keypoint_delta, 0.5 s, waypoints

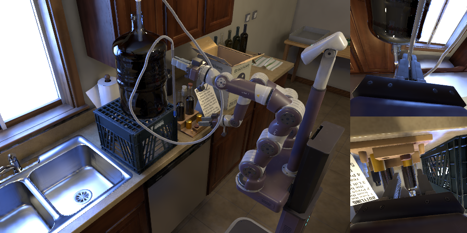R 157 1005 1379, -83 35 43, -46 0 -89, 41. L -2 471 1079, -85 -17 50, -51 1 -86, 9. Base. Camera 2012, -1 57 82, 100 1 0

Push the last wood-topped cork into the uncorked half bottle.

R494515504499501499499501499 L500500500505499508496500493 B500500500
